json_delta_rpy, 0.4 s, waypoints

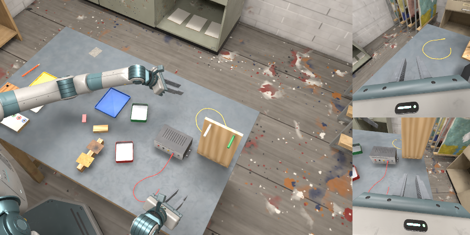R 608 -348 160, 74 27 -62, 35 -94 1, 30. L 911 102 120, 74 -23 -64, -29 -96 0, 36. Base. Camera 331 -636 1323, 33 43 -84, 83 -55 5

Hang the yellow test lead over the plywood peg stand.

{"right": {"position": {"x": 3.1, "y": -7.8, "z": -4.6}, "rotation": {"roll": 0.4, "pitch": 0.3, "yaw": 0.6}}, "left": {"position": {"x": 3.3, "y": -8.0, "z": -2.4}, "rotation": {"roll": 0.4, "pitch": 0.2, "yaw": 0.0}}, "base": {"forward": 41.9, "left": -73.8, "turn_left": -0.1}}
